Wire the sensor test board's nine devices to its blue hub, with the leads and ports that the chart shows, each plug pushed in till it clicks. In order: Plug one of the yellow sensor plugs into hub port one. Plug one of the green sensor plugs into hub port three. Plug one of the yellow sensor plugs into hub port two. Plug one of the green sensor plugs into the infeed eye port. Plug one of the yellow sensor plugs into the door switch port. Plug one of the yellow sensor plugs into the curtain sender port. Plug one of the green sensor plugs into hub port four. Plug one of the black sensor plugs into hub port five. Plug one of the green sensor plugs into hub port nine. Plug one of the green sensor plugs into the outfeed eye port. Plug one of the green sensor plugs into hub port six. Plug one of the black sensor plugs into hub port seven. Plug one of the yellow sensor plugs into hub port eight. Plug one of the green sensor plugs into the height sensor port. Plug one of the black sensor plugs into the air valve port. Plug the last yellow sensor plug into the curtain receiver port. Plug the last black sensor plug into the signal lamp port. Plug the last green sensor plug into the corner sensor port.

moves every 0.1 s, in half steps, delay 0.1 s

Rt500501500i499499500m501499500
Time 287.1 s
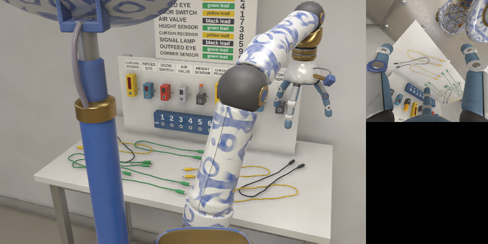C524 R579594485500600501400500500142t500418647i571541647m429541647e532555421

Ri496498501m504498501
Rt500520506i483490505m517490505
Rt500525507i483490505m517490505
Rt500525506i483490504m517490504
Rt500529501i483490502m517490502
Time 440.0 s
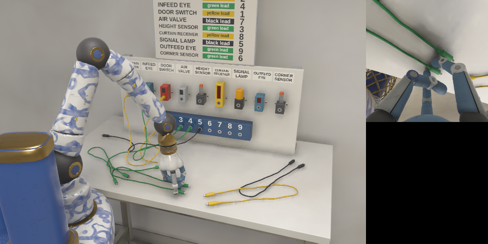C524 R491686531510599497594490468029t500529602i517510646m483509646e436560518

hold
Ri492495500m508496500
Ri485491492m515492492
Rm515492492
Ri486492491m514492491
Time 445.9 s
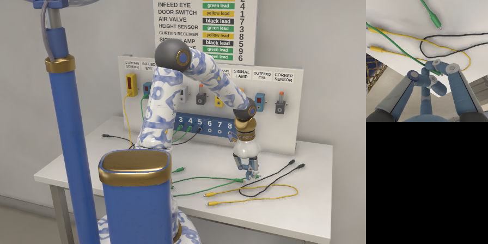C524 R555670528510600500599490508012t500527600i507500642m493500642e495557491

R478482618502430502500
R477480620502428502500
R477480620502428502500
R479482620500430502500
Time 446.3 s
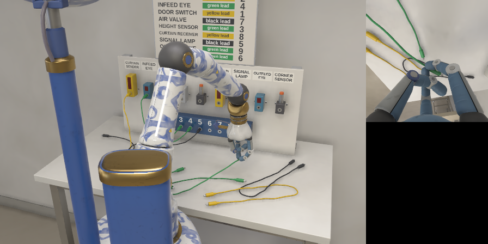C524 R550666553507600504583492556012t500528600i507500642m493500642e497560499

R479484620500432500500
R483488613502436500500
R487494603502444502500
R496504585502460502500
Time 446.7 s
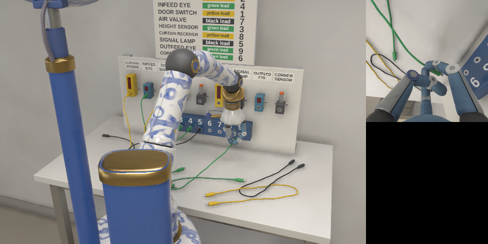C524 R546663575504600506552493585012t500528600i507500642m493500642e501568510

R500512565502474500500
R503514539
R504510521502496498500
R504506509
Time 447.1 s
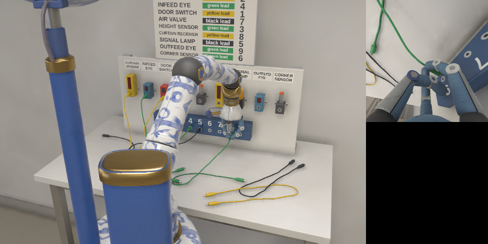C524 R546665589502600506533494594012t500528600i507500642m493500642e505576518

hold
R500500500
hold
hold
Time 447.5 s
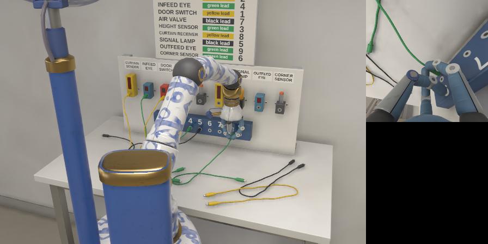C524 R546665590503600507533493594012t500528600i507500642m493500642e505577519

hold
hold
R513506505
R525512507500498502500
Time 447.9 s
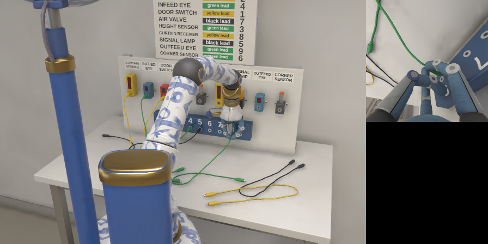C524 R546666590503600507533493594012t500527600i507500642m493500642e505577519

R529514508
R525510507
R517506505
R509506506
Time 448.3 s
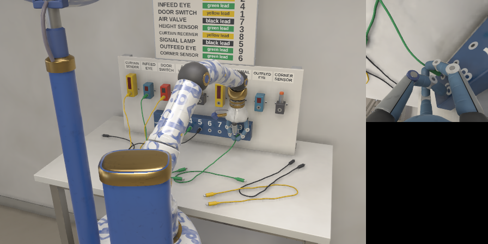C524 R552668592501600507532493595012t500528600i507500642m493500642e509581521

R507506505
R507504505500500498500
R505500507505500497500
R502496509509500498500
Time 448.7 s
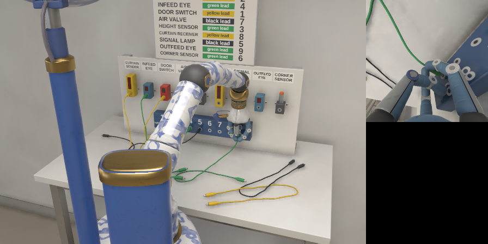C524 R553669593502600507532493595012t500527600i507500641m493500641e510583522

R501494506515500495500
R501492506520500494500
hold
hold
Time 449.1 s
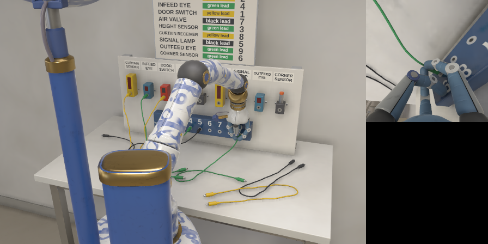C524 R553668594505598517531482593013t500528600i508497641m493497641e509579519

R503498505502500498500
hold
hold
R501496506515500497500
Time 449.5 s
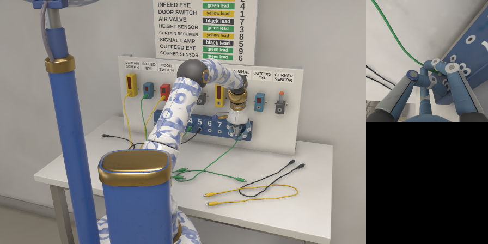C524 R554668594506598518531481593013t500528600i508497640m493497641e508578519

R502492509526500493500
R504490511520500494500
R505494517
R506498520t500500499
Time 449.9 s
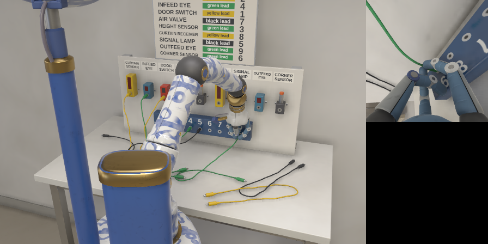C524 R554667595509596528530470591015t500527600i508494640m493494640e508574515

R505498515i485506494m514506494
R504498513m514507495
Rt500500501
hold
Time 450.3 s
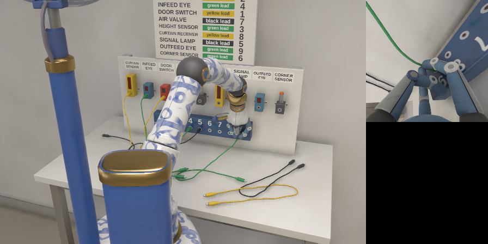C524 R554667596509596528530470591016t500527599i508493639m492493639e508575516

hold
R498498498
R494498487
R496498489
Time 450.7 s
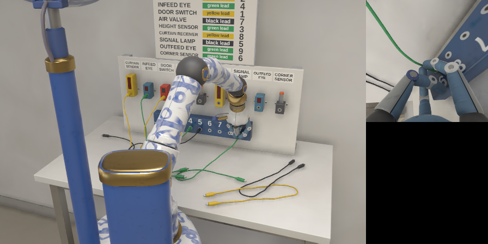C524 R554667595509595529530470590014t500527600i508496640m492496640e508575515

hold
hold
Rt500500499i507504502m494504502
Ri507504499m493504499
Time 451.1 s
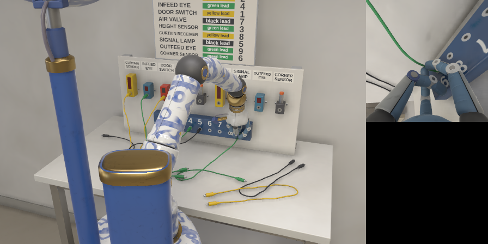C524 R554667595509595529530470590013t500528600i508499641m492499641e507573514

hold
Rt500500501i508505501m492505501
Ri507507504m493507504
Rt500501502i503505504m497506504
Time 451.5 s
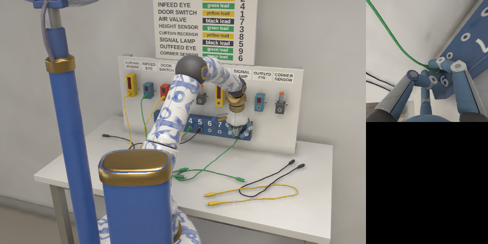C524 R554667595510595529530470590024t500528600i516504641m484504641e507573514

Rt500501502i499503503m500504503
Ri498502503m501502503
Rt500500499m501501502
Rt500499498
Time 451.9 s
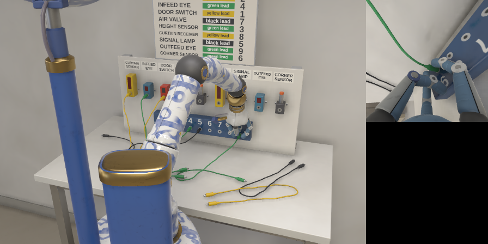C524 R554667595510595529530470590029t500529602i517509646m482509646e507573514

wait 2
R497494493
R496488487t500500501
R494480477500506500500
R494476468498516502500t500501502
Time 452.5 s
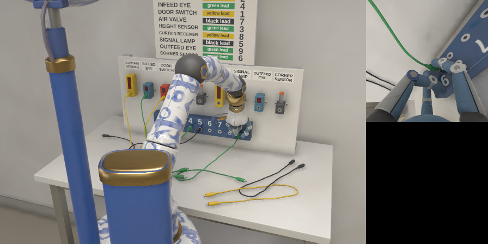C524 R553666593510595529530469590028t500528600i517510647m483510647e507572513

R494480456496532501500
R494486448493548503500
R497494438493562505500
R501502429491570504500
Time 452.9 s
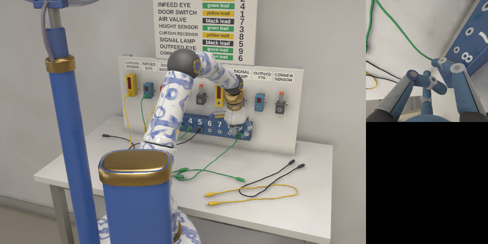C524 R552662585514596524549472582029t500529602i517510647m483510647e501567509

R503506419491576506500
R502508413493578507500
R503514409494578509500
R505520411494576509500
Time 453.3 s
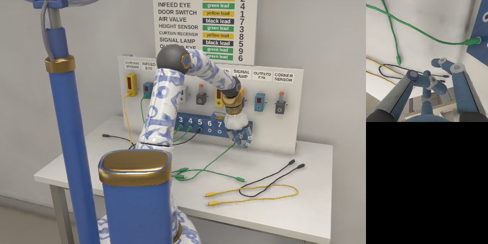C524 R552663568519598511586478547029t500529602i517510647m483510647e494563506

R507528422496576509500
R504536436496576509500
R504540456498570510500
R505536474499558508500
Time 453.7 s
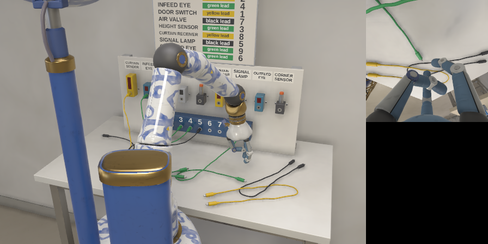C524 R553669551514599500599486494029t500529602i517510647m483510647e493563505

R502528488499542504500
R501518496500526502500
R500508498500512500500
R500504498500504500500
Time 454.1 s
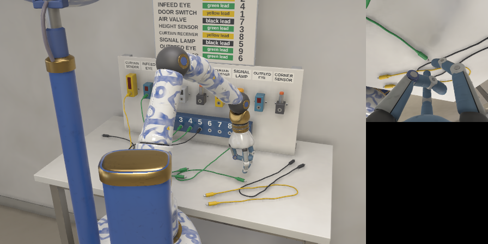C524 R554675548510599496592489463029t500529602i517510647m483510647e494566510

R500500500
hold
hold
hold
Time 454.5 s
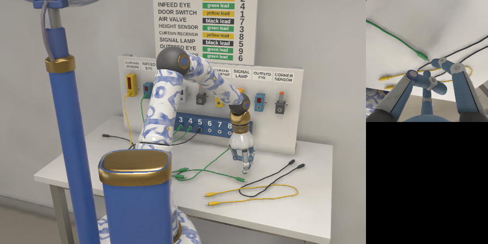C524 R554676547510599495591489461029t500529602i517510647m483510647e494566510

hold
hold
R489510506500502500500
R475522512502504500500
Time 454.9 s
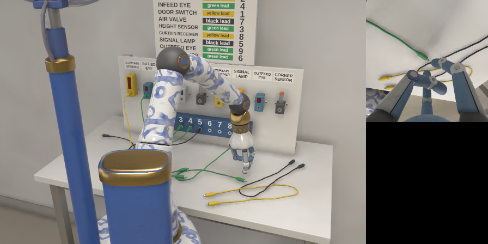C524 R554676547510599496591489461029t500529602i517510647m483510647e494566510

R467534514502506500500
R467540514500506500500
R478536510
R489526504
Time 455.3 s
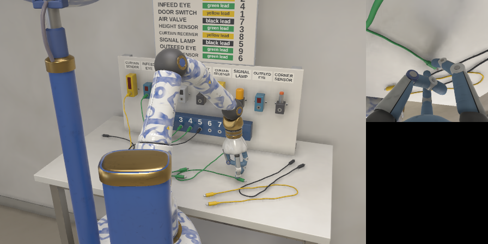C524 R547683551509599495590490458029t500529602i517510647m483510647e492568514

R498512500
hold
R500500500
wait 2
R500502500
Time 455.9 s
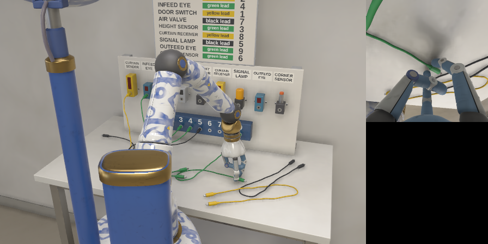C524 R546686551509599496590490457029t500529602i517510647m483510647e492569515

R500504500
R500504500
R500504500
R500504500
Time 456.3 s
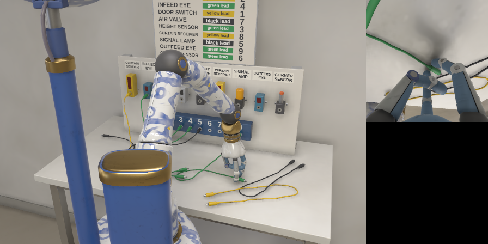C524 R546686551509599496590490457029t500529602i517510647m483510647e493570516

R500504500
R500500500
Ri501500500m501500500
hold
hold
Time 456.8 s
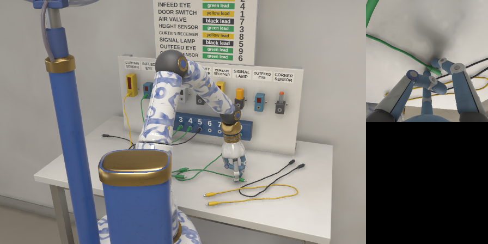C524 R546687551509599496590490457028t500529602i516510647m483510647e493570516

Ri501499500
hold
R500498498
Ri501500501
R502498498
Ri499501500
hold
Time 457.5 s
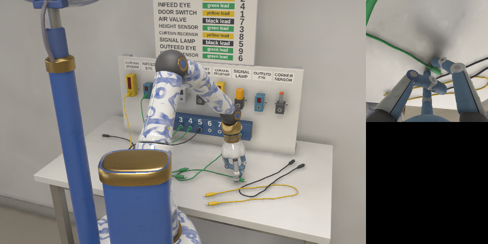C524 R547686550509599496590490457029t500529602i518509647m484510647e493570516

hold
Ri491495499m510494498
Ri485491492m515491492
Ri485491492m515491492
Ri486492491m514492491
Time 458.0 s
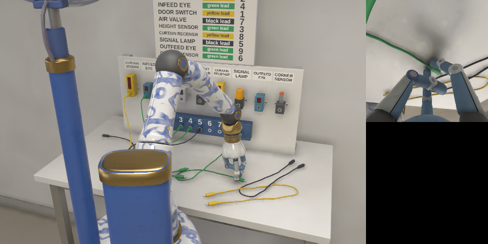C524 R547686550509599496590490457019t500529602i511506646m490505645e493570516

Ri485494490m515494490
Ri485496490m515496490
R500498500i486498491m515499491
hold
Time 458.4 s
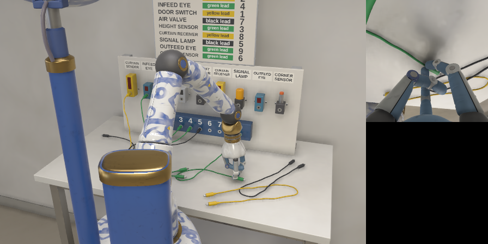C524 R547686550509599496590490457013t500529602i508500642m492499642e493570516

Rt500499498
hold
hold
hold
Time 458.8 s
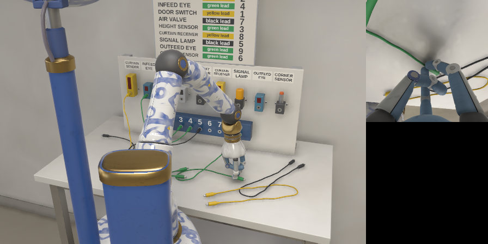C524 R547686551509599496590490457013t500528601i508500642m493499642e493570516

hold
hold
R500492500
R500480500
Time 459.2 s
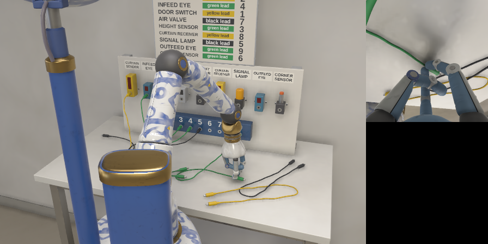C524 R547686551509599496590490457012t500528600i508500642m493499642e493570516

R500464500500494500500
R500450500500486500500
R504434503500470500500
R505428507500456502500
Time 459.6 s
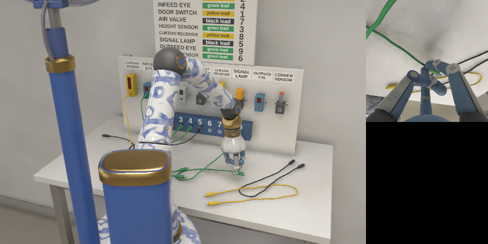C524 R547679551510599496592490462012t500527600i508500642m493499642e491567512

R510428514500444502500
R514430523500434502500
R520432532500430502500
R523436539500430502500
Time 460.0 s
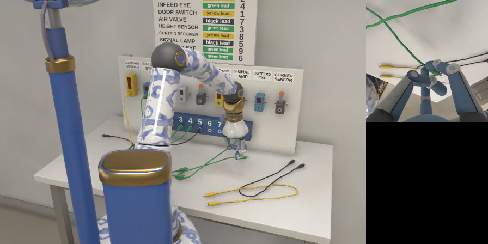C524 R549664554510600500600490499012t500528600i507500642m493499642e492562503

R526440546500430502500
R527440550500430502500
R529440550500430502500
R529440550500430502500
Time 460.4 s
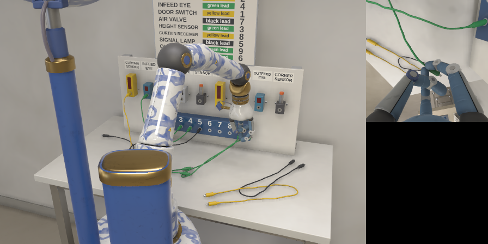C524 R554651563508600504587491548012t500528600i507501642m493499642e497562503

R528440548500430502500
R526440548500430502500
R524448545500436500500
R522460545500446500500
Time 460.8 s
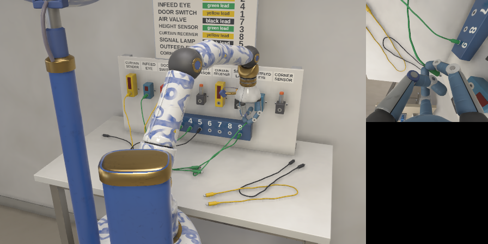C524 R560638573504600506552493585012t500528600i507501642m493499642e504567508

R518480542500460500500
R516496536502474500500
R511506527502488500500
R507508518
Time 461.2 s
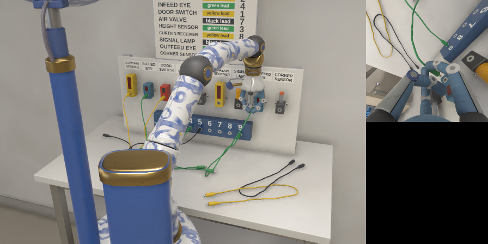C524 R564633581502600507524493597012t500528600i507501642m493499642e511575514

R502506511500500500500
hold
hold
hold
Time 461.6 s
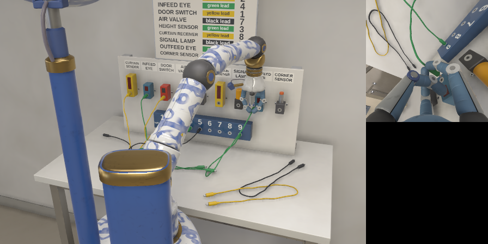C524 R565634584501600507523493597012t500527600i507501642m493499642e513578516

hold
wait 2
R509502504500498500500
R519504510
R521506510500498500500
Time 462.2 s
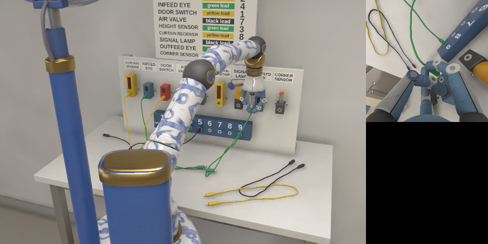C524 R565634584502600507523493597012t500528600i507501642m493499642e513578516

R517506507500498500500
R511504506
R509506508
R507506507
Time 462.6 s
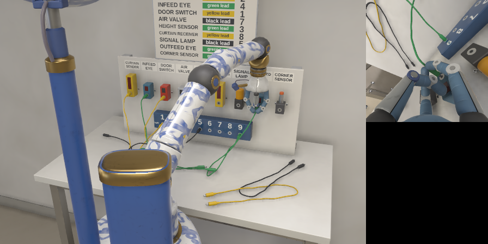C524 R569635586501600507521493598012t500527600i507501642m493499642e517583519

R507504507
R505500507504500499500
R502498509509500498500
R501494506515500497500
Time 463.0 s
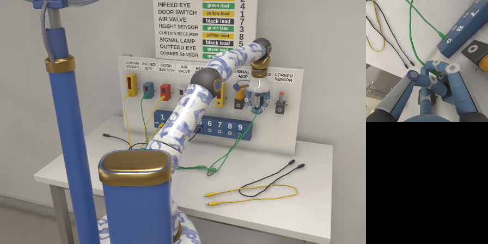C524 R570636587501600508521492597012t500528600i508500641m493498641e518585520

R501492506519500495500
R499494504515500497500
hold
hold
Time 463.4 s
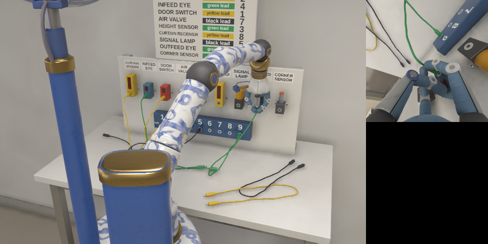C524 R570636588504598517521483596013t500528600i508498641m493496641e515578515

hold
R503496507515500497500
R504494509525500495500
R504492511521500496500
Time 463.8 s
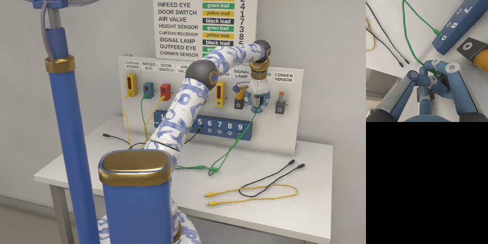C524 R570636588504598519521481596013t500528600i508498641m493495640e514576513

R505494515
R507498518
R505500517t500500501i485505494m513508495
Rm513509496
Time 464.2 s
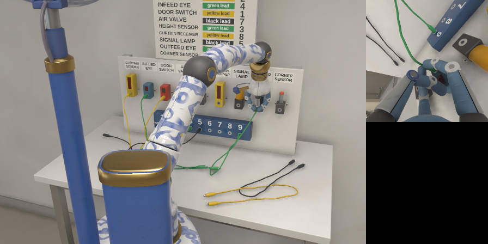C524 R571634590506595529520470593017t500528600i509494639m494491639e513574510

Rt500501502
hold
R502498509
R501498506
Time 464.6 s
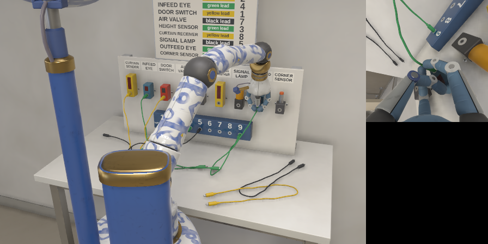C524 R571635590506595530520470593017t500528602i509494639m493491639e514574511

R499498496
R494498487
R496498487
hold
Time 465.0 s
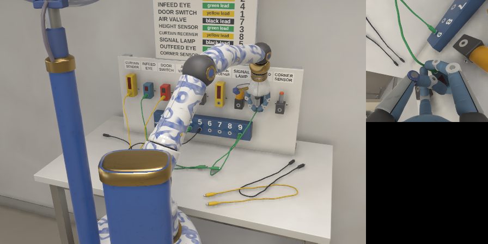C524 R570635589506595530520469593014t500529602i508500641m493497641e513572509

hold
hold
Ri507504499m492504500
Rm493504499
Rt500499498i507504499
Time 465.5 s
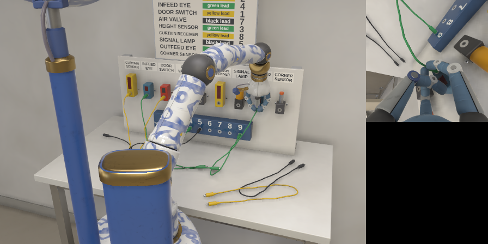C524 R570635588506595530520469593014t500529602i509501641m492498641e512572509

R498500500t500499497i510507502m490507503
Rt500499498i505505505m494507505
Ri500503503m498506504
Ri497501502m501503503
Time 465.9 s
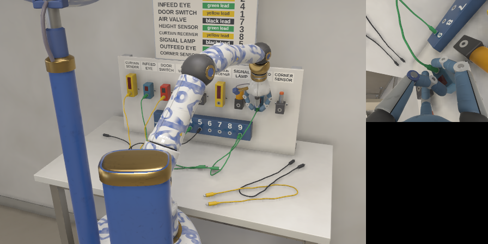C524 R570634588506595530520469593029t500528600i519509644m482507644e512572508

Rt500500501i498501502m501502502
R500500500
Rt500501502
Rm501500500
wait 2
R499494496
R496488489
